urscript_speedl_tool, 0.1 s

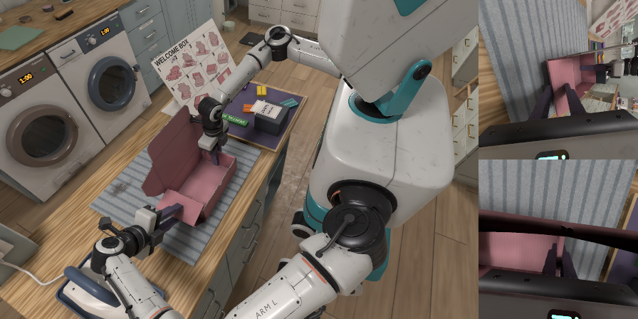R -101 775 595, -1 100 1, 44 0 90, 9. L -210 725 352, 33 64 69, 28 -77 58, 35. Base. Camera 791, -2 79 61, 100 2 0

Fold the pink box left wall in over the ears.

speedl(in_tool([0.000, 0.000, 0.000, 0.00, 0.00, 0.00]), a=5) # right
rq_move(247) # right
speedl(in_tool([-0.001, 0.068, 0.045, -0.68, 0.07, 0.00]), a=5) # left
rq_move(187) # left
set_base([0.000, 0.000, 0.00])
